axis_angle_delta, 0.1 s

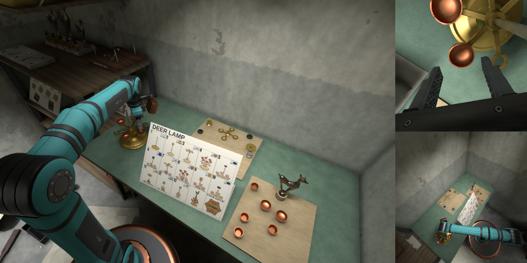R 592 90 159, 0 0 -100, 77 63 0, 56. Camera -76 -372 805, 72 16 -67, 24 -97 2

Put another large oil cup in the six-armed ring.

position: -0.3 -1.3 6.5; rotation: -0.02 0.06 -1.00 1.5
